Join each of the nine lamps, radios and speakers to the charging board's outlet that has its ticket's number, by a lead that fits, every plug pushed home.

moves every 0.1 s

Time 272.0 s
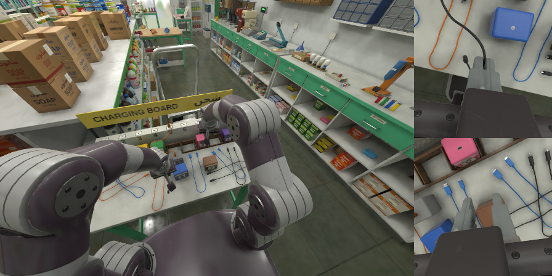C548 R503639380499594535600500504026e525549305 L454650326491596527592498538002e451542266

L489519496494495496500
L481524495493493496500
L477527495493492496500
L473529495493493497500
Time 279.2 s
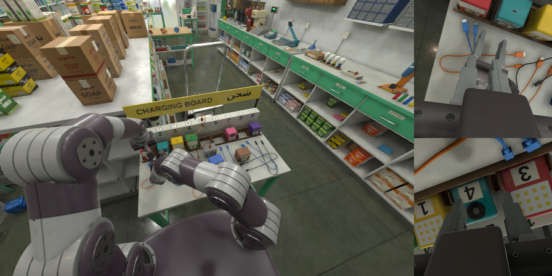C548 R426680369470552580405489471050e480592303 L428639355485594532590500544019e444545280

R460511490509473488500
R477506494505484494500
R490501498503492498500
hold
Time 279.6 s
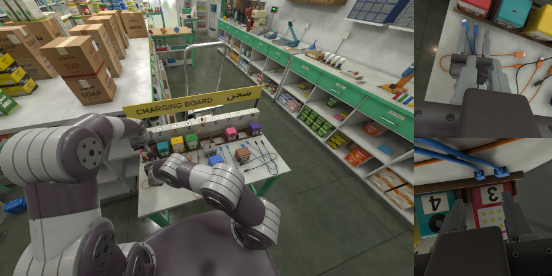C548 R417683367459550576412500452050e477598303 L428639355485594532590500544019e444545280

R501499500
hold
hold
R500501501500500500471
R500504502
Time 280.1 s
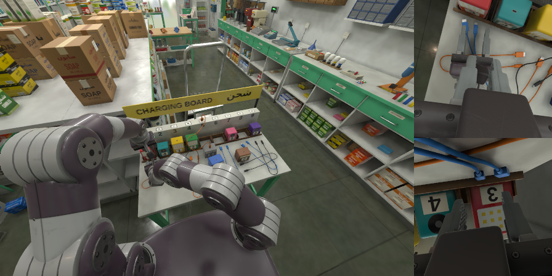C548 R417683368458550576412500452050e477599303 L428639355485594532590500544019e444545280

R500508503499500500500
R500511503
R500511501500499500500
R500510500
